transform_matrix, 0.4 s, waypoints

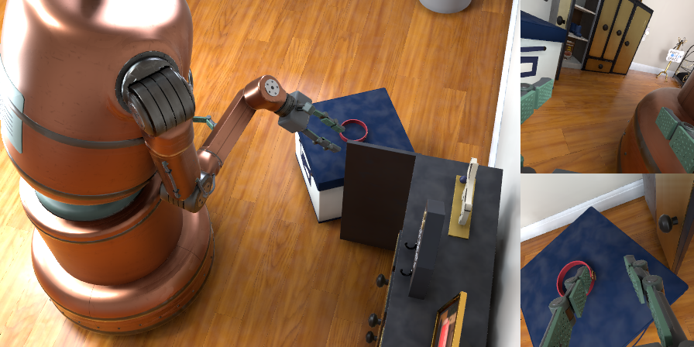R 642 -124 324, 61 -39 -69, -66 -74 -16, 52. L 326 119 205, 20 -98 -7, -98 -20 7, 138. Camera -20 -1121 1877, 22 53 -82, 88 -47 -6
right matrix: 0.450 -0.655 0.606 0.642 -0.549 -0.739 -0.391 -0.124 0.704 -0.157 -0.693 0.324; gripper: 0.052
left matrix: 0.087 -0.976 0.200 0.326 -0.053 -0.205 -0.977 0.119 0.995 0.074 -0.069 0.205; gripper: 0.138

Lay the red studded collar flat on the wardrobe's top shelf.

right matrix: 0.705 -0.154 0.693 0.631 -0.129 -0.988 -0.089 -0.076 0.698 -0.026 -0.716 0.338
left matrix: 0.087 -0.976 0.200 0.326 -0.054 -0.205 -0.977 0.119 0.995 0.074 -0.070 0.205
